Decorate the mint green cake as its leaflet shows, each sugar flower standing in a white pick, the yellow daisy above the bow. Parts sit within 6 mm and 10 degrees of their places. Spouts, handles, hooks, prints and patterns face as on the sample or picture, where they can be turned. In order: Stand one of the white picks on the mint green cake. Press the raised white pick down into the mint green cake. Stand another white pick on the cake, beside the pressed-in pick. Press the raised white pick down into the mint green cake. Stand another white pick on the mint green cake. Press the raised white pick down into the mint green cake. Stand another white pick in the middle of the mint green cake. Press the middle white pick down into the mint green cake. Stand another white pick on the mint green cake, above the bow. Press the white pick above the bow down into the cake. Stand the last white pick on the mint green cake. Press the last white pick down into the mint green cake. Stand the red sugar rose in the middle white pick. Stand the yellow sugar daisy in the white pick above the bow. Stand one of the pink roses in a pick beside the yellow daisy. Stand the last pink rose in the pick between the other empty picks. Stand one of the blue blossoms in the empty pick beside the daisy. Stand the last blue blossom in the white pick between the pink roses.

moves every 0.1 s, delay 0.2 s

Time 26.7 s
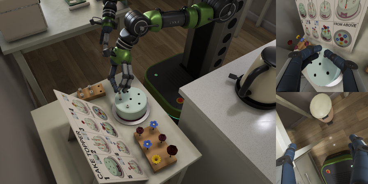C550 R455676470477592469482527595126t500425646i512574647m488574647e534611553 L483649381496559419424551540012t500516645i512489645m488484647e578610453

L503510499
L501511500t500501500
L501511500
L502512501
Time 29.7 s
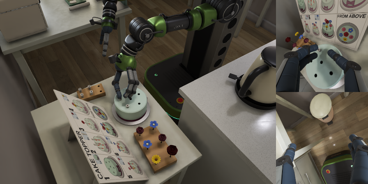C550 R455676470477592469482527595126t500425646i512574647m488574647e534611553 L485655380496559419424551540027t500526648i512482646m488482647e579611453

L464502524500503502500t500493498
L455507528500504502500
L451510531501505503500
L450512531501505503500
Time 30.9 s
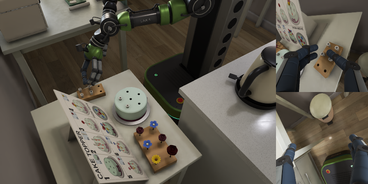C550 R455676470477592469482527595126t500425646i512574647m488574647e534611553 L447663402484558421426546549021t500520646i512482646m488482647e553603452

hold
hold
L501505503
L501510505500501500500
L501515505
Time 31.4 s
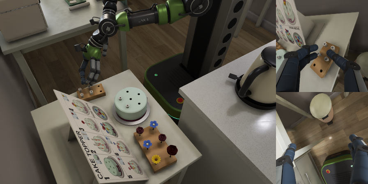C550 R455676470477592469482527595126t500425646i512574647m488574647e534611553 L446664403483559421426545549021t500520646i512482646m488482647e552603452

L501516504
L502515502
L502513501
L502508500
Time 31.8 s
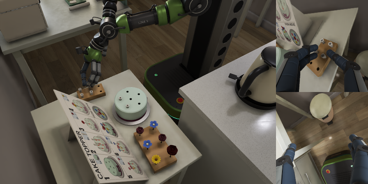C550 R455676470477592469482527595126t500425646i512574647m488574647e534611553 L446669404483559421426545550021t500520646i512482646m488482647e551602452

hold
hold
hold
Lt500494500i500504501m500505500
hold
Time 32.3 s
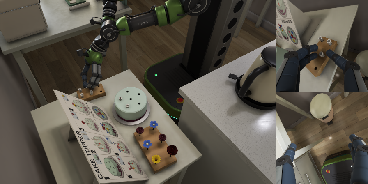C550 R455676471477592469482527595126t500425646i512574647m488574647e534611553 L446671404482559421426545550020t500519646i512482646m488482647e550602452

Li500504500m500505500
Lt500495500i500506500m500505500
Lt500498499i500503499m500502499
Lt500494498i500505499m500504499
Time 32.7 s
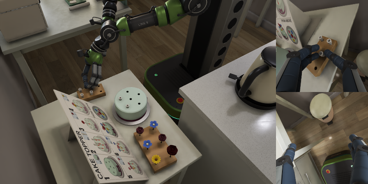C550 R455676470477592469482527595126t500425646i512574647m488574647e534611553 L447672404483559421426545550009t500513646i512486647m488487647e550602452

Lt500491496i500506497m500506497
Lt500491496i500506497m500507497
L501496500i500505498m500508497
L501491500m500509497
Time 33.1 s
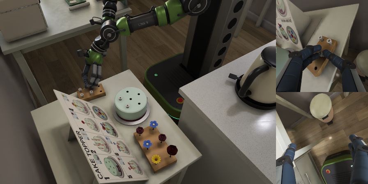C550 R455676470477592469482527595126t500425646i512574647m488574647e534611553 L447671404483559421426545550001t500509644i512493645m488488646e550602452

L501484500t500495498
L500476500
L507470497
L517467491500501500500
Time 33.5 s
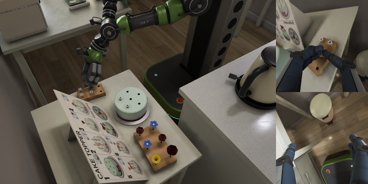C550 R455676470477592469482527595126t500425646i512574647m488574647e534611553 L447667404483559421426545550000t500509644i512495644m488488646e552603452

L531467484500503500500
L541467478500504500500
L548468474500504500500
L552471472499504500500
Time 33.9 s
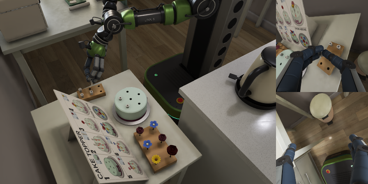C550 R455676470477592469482527595126t500425646i512574647m488574647e534611553 L455657400480559422427545552000t500509644i512495644m488488646e562607452

L554477471499504500500
L556483471499504500500
L556490470500504500500
L557496469500504500500
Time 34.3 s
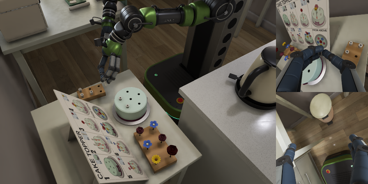C550 R455676470477592469482527595126t500425646i512574647m488574647e534611553 L472649391476559423430545556000t500509644i512495644m488488646e578610454

L555503471500503500500
L552507472499503500500
L544509477499503500500
L533510483
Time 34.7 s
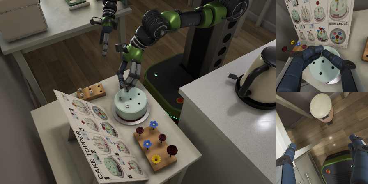C550 R455676470477592469482527595126t500425646i512574647m488574647e534611553 L490649381473559424433545559000t500509644i512495644m488488646e590611458

L521508490
L510505495
L504503498500500500500
Lm500510496
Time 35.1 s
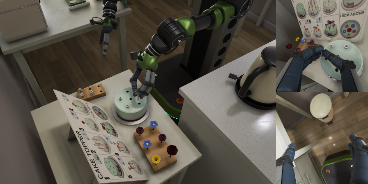C550 R455676470477592469482527595126t500425646i512574647m488574647e534611553 L499652376471559424434545560000t500509644i512495644m488488646e594611461

hold
L501499501
L501500501499500499500
L499505502497500495500
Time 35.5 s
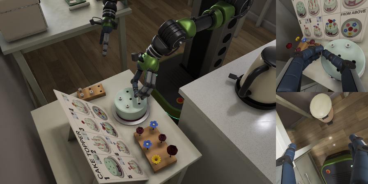C550 R455676470477592469482527595126t500425646i512574647m488574647e534611553 L499652376471559425434545560000t500509644i512495644m488488646e594611461

L498510503494500490500
L497511503493500490500
L498509502494500492500
L499506501
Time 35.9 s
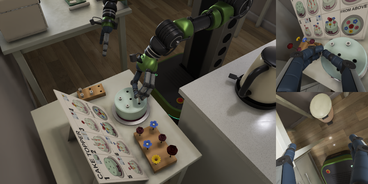C550 R455676470477592469482527595126t500425646i512574647m488574647e534611553 L499655377476557422438553558000t500509644i512495644m488488646e593611460

L501504501
L501502501500500499500
hold
hold
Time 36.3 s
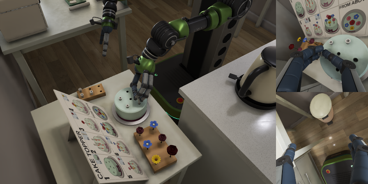C550 R455675470476592469482527595126t500425646i512574647m488574647e534611553 L498656377478556420440557556000t500509644i512495644m488488646e593611460

hold
L501502500
L501503500t500496499
hold
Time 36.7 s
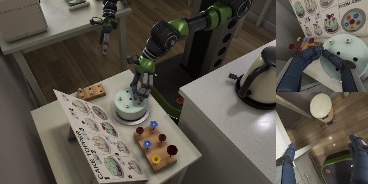C550 R455676470477592469482527595126t500425646i512574647m488574647e534611553 L498656377478556420440557556000t500509644i512495644m488488646e592611460

hold
hold
L501500500t500498499m500506498
L501498500t500500499m500500501
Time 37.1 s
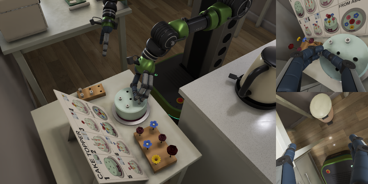C550 R455676470477592469482527595126t500425646i512574647m488574647e534611553 L498657377478556420440557556000t500509644i512495644m488488646e592611460

L501492500t500502500i500498500m500498500
L502485500t500503500i500497500m500497500
L503478499t500504500i500495500m500496499
L506476497t500506500i500492501m500495500
L510481493t500506501i500491502m500497500
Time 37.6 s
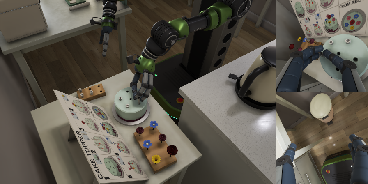C550 R455676470477592469482527595126t500425646i512574647m488574647e534611553 L498654377478556420440557556005t500512645i512494644m488486646e593611460

L514490490i500492502
L512499492t500503501
L507505495i500497501
L503509499i500498501
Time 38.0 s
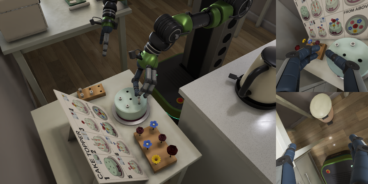C550 R455676470477592469482527595126t500425646i512574647m488574647e534611553 L502649375478556420440557557017t500518645i512485645m488482646e594611461

L501511500
L501511500
L501512501
Lt500504501
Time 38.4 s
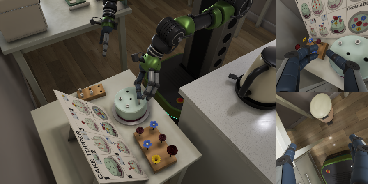C550 R455675470477592469482527595126t500425646i512574647m488574647e534611553 L503651374478556420440557556017t500516645i512483646m488482646e594611461

L501506501t500505501
Lt500506501
Lt500507501
Lt500507502
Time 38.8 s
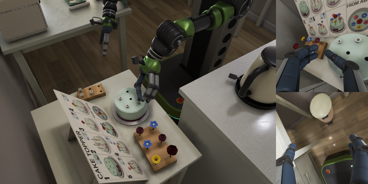C550 R455676470477592469482527595126t500425646i512574647m488574647e534611553 L503654374478556420440557556016t500516644i512482646m488482646e594611461

Lt500507502
hold
Lt500506502
hold
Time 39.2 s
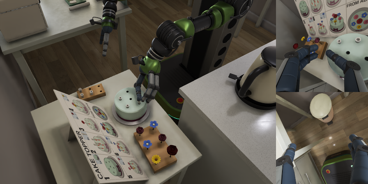C550 R455676470476592469482527595126t500425646i512574647m488574647e534611553 L503654374478556420440557556019t500519645i512482646m488482646e594611461

L501503501
L501508501
L501512501
L501514501
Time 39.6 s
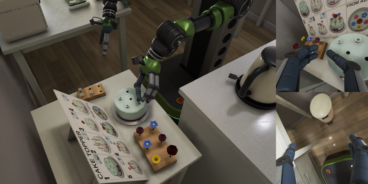C550 R455676470477592469482527595126t500425646i512574647m488574647e534611553 L503654374478556420440557556020t500520646i512482646m488482646e594611461

L501513501
hold
hold
hold
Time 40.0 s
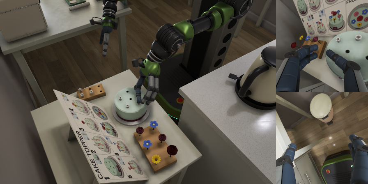C550 R455675470476592469482527595126t500425646i512574647m488574647e534611553 L503657374478556420440557556018t500518645i512482646m488482646e594611461

Lt500509502
Lt500509503
Lt500510503
L502501500t500511503
L502497500
L502492500t500512503
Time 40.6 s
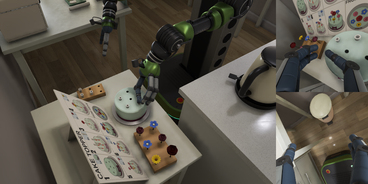C550 R455676471476592469482527595126t500425646i512574647m488574647e533611553 L502657374478556420440557556017t500517645i512482646m488482646e594611461

L500487501
L492484505500501500500
L482481509501503501500t500501500
L467482515501504503500t500494498
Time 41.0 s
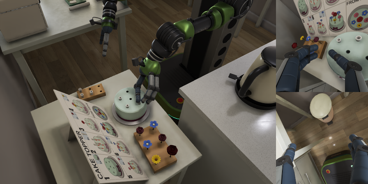C550 R455676470477592469482527595126t500425646i512574647m488574647e534611553 L502654374478556420441557557028t500527647i512482646m488482646e594611461

L454485521502505503500t500492498
L446490525502505504500
L442495526503506504500
L442503527503506504500t500498500
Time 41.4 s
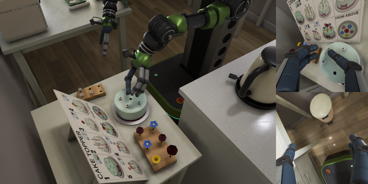C550 R455675470476592469482527595126t500425646i512574647m488574647e534611553 L489649380472557422442554560021t500521646i512482646m488482646e588611457

L442510527503506503500
L444517526503506503500
L446523525503506503500
L450526523503506504500
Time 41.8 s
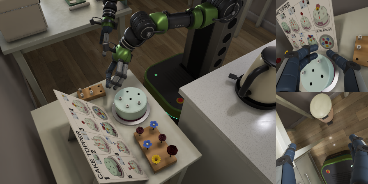C550 R455676470476592469482527595126t500425646i512574647m488574647e534611553 L469652388466558426444550566020t500519646i512482646m488482646e577610452

L455527521503505504500
L466524517502505503500
L476519512
L487512507501502501500
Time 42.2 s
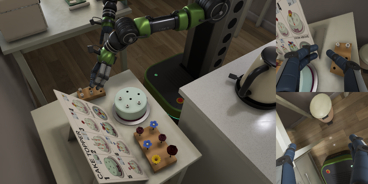C550 R455676470477592469482527595126t500425646i512574647m488574647e534611553 L453661395459558430446546570019t500519646i512482646m488482646e566608450

hold
hold
hold
hold
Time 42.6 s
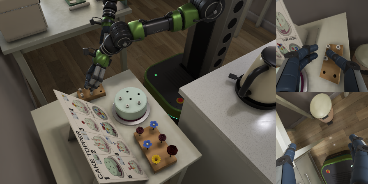C550 R455676470477592469482527595126t500425646i512574647m488574647e534611553 L449664397458559431446545571019t500519646i512482646m488482646e563607449

L503508501
L504517502500501500500
L504522502
L503520501
L502513500
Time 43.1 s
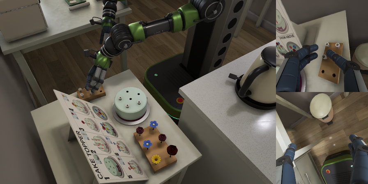C550 R455676470477592469482527595126t500425646i512574647m488574647e534611553 L450668397457559431447545572019t500519646i512482646m488482646e563607449

hold
hold
hold
Lt500496500i500504500m500504500
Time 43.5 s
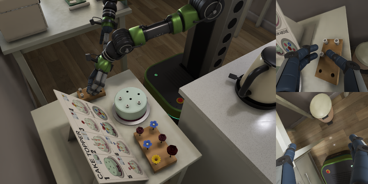C550 R455676470477592469482527595126t500425646i512574647m488574647e534611553 L450671397457559431447545572019t500519646i512482646m488482646e562607449

Lt500495500i500505500
Lt500495500m500504500
Lt500495500i500505500m500504500
Li500504500m500504500
Lt500498500i500501500m500501500
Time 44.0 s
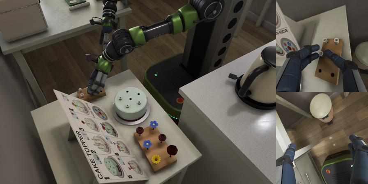C550 R455676470477592469482527595126t500425646i512574647m488574647e534611553 L450672397457559431447545572010t500514645i512487646m488486646e562607449

Lt500495498i500503499m500503499
Lt500492496i500505497m500506497
L500498500t500491496i500506497m500507497
L500494500i500505498m500508497
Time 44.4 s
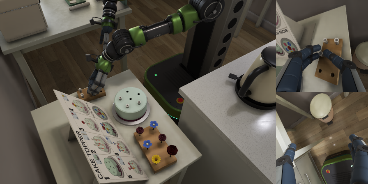C550 R455676470477592469482527595126t500425646i512574647m488574647e534611553 L450672397457559431447545572005t500511645i512490646m488488647e562607449

L501488500
L501480501t500495498m500509497
L502473500
L510467497500497500500
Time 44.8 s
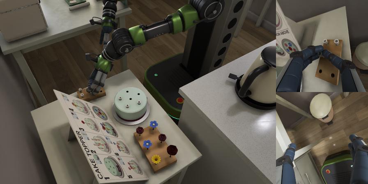C550 R455676470477592469482527595126t500425646i512574647m488574647e534611553 L450669397457559431447545572000t500508644i512495644m488487646e563607449

L520464493500495500500
L532464488500493500500
L540464484500492501500
L546468482500491500500
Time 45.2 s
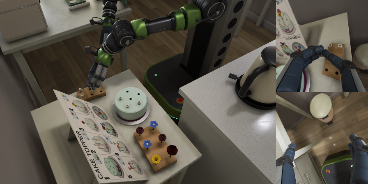C550 R455676470477592469482527595126t500425646i512574647m488574647e534611553 L454659396459559430445545570000t500508644i512496644m488487646e569608451

L550473480499491500500
L553483479499491500500
L554493479499491500500
L552502480500492500500
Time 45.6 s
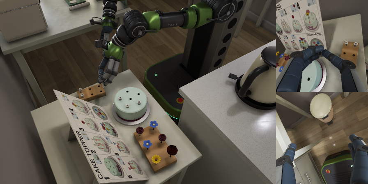C550 R455676470477592469482527595126t500425646i512574647m488574647e534611553 L469649390466559427438545565000t500508644i512496644m488487646e580611454

L547508482500492500500
L536511486500494500500m500510496
L525511491500495500500
L513507495
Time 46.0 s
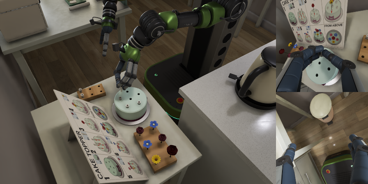C550 R455676470477592469482527595126t500425646i512574647m488574647e534611553 L486649383472559424433545559000t500508644i512496644m488487646e589611458

hold
L502501500
hold
hold
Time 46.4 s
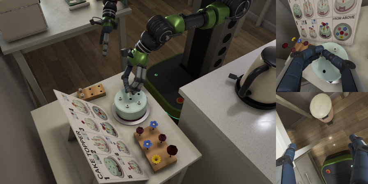C550 R455676470477592469482527595126t500425646i512574647m488574647e534611553 L491652381475559423431545557000t500508644i512496644m488488646e591611459

hold
L499506502497500494500
L497511503495500490500
L497512503495500490500
L498509502
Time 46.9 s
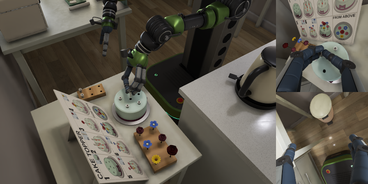C550 R455675470476592469482527595126t500425646i512574647m488574647e534611553 L490654382478558422433549556000t500508644i512496644m488488646e590611458

L500506501
L501504501t500496499m500511496
hold
hold
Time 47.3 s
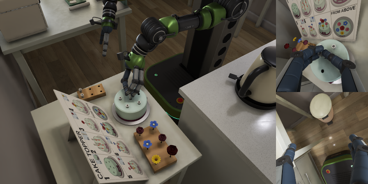C550 R455676470477592469482527595126t500425646i512574647m488574647e534611553 L490656382481557420436554554000t500508644i512496644m488488646e588611457

hold
L500500500t500496499m500508497
L500498500t500499499m500503499
L501492500t500501500i500499500m500499500
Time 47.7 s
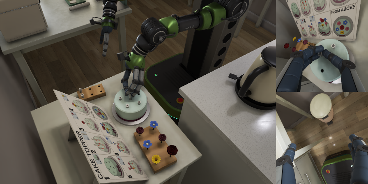C550 R455676470477592469482527595126t500425646i512574647m488574647e534611553 L490657382481557420436554554000t500509645i512496644m488488646e588611457

L501486500t500502500i500498500m500498500
L503479499t500503500i500496500m500496500
L506476497t500504500i500495501m500496500
L512482494t500507500i500491502m500496500
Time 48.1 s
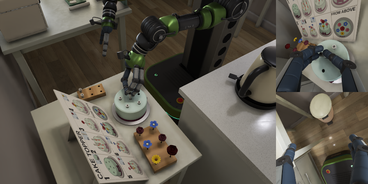C550 R455676470477592469482527595126t500425646i512574647m488574647e534611553 L490653382481557420436554554004t500511645i512494644m488486646e588611457

L515490491i500491502
L513500492t500505500i500492502
L508506496
L503509499i500497501
